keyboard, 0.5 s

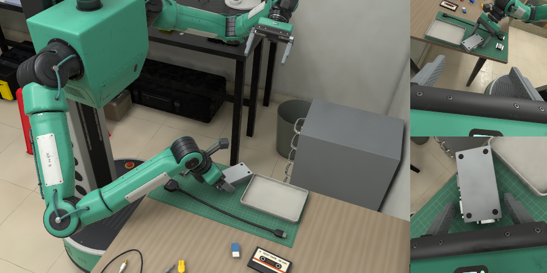R 54 914 850, 50 81 30, 51 1 -86, 85. L 193 642 1130, -34 55 -76, -93 -9 35, 110. Camera 932, 0 66 75, 100 0 0

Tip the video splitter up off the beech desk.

R> x31
